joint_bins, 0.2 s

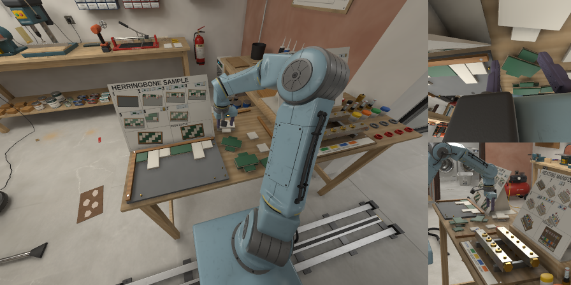R joints 34 27 46 104 -38 68 -3, 529 5 78, 0 5 -100, 6 -100 -5, 59. Torso joints 406. Base. Head -15 47. Camera 17 165 533, 66 -17 -73, -25 -97 0

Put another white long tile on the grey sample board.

137 136 140 123 114 138 80 208 128 128 128 128 128 128
